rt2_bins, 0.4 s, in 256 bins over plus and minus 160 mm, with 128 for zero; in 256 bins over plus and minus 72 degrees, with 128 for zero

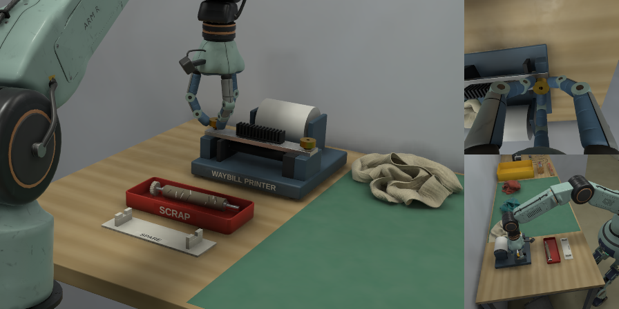R 604 -123 98, -1 0 -100, 83 56 -1, 21, tips 0 -19 146, 15 10 146, -16 9 147. Base. Camera -737 -372 519, 93 15 -34, 17 -98 4

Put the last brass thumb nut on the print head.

0 128 128 128 127 127 44 243 128 128 128 128 128 128 128 128 128 128 128 128
